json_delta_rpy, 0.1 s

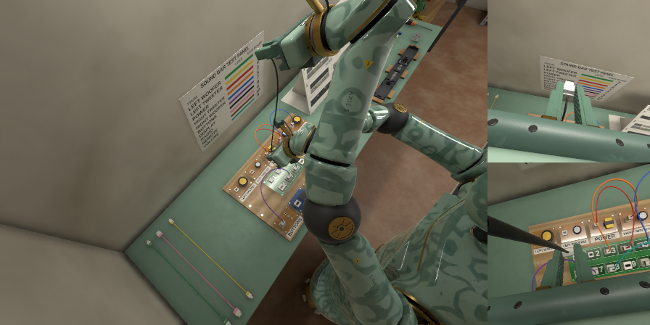R 613 94 217, 51 9 -85, 18 -98 0, 17. L 658 95 582, 83 14 -54, 16 -99 1, 17. Base. Camera 357 392 869, 40 -28 -87, -66 -75 -6

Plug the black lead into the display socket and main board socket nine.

{"right": {"position": {"x": -0.8, "y": -3.0, "z": -0.7}, "grip": 0.00}, "left": {"position": {"x": 1.5, "y": 2.1, "z": -16.1}, "rotation": {"roll": -5.6, "pitch": 0.6, "yaw": 0.1}, "grip": 0.00}}
